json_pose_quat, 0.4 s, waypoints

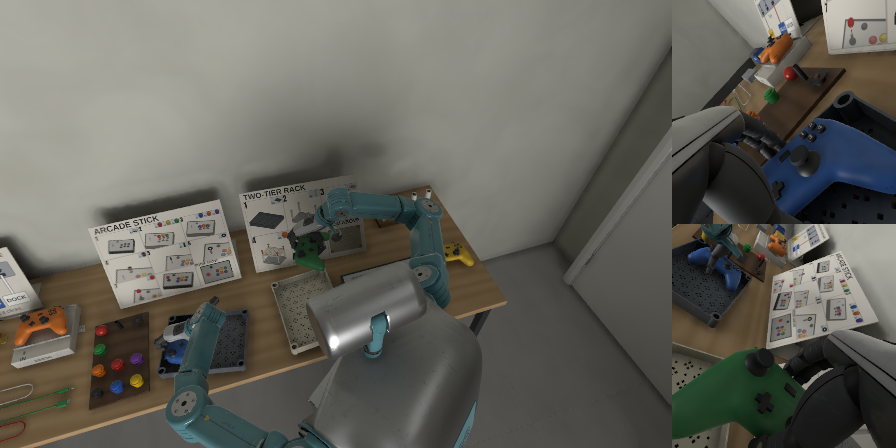R 493 -255 212, 0 0 -100, 87 49 0, 61, tips 15 9 124, 21 84 125, 4 85 125. L 677 177 38, 14 12 -98, -74 -65 -18, 90, tips 17 7 124, 21 -96 126, 4 -99 125. Base. Camera -62 299 1207, 41 -52 -75, -81 -59 -3
{"right": {"position": [0.493, -0.255, 0.212], "rotation": [0.001, 0.507, 0.862, 0.000], "gripper": 0.061, "thumb": [0.015, 0.009, 0.124], "index": [0.021, 0.084, 0.125], "middle": [0.004, 0.085, 0.125]}, "left": {"position": [0.677, 0.177, 0.038], "rotation": [0.081, -0.908, 0.409, -0.038], "gripper": 0.090, "thumb": [0.017, 0.007, 0.124], "index": [0.021, -0.096, 0.126], "middle": [0.004, -0.099, 0.125]}, "base": [0.000, 0.000, 0.000]}

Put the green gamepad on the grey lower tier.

{"right": {"position": [0.494, -0.255, 0.213], "gripper": 0.046, "thumb": [0.016, 0.036, 0.120], "index": [0.021, 0.067, 0.123], "middle": [0.005, 0.075, 0.123]}, "left": {"position": [0.671, 0.172, 0.038], "rotation": [0.010, -0.912, 0.410, -0.006], "gripper": 0.071, "thumb": [0.016, 0.002, 0.125], "index": [0.021, -0.095, 0.125], "middle": [0.004, -0.092, 0.126]}}
